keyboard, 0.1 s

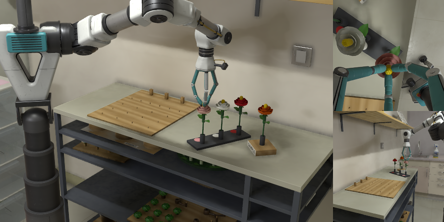R 163 729 1833, 0 100 0, -85 0 -53, 10, tips 0 -12 199, 10 6 199, -10 5 200. Base. Camera 927, 0 39 92, 100 -1 0

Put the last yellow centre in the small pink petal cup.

> thumb 0 -2 0 index 2 0 0 middle -2 0 0
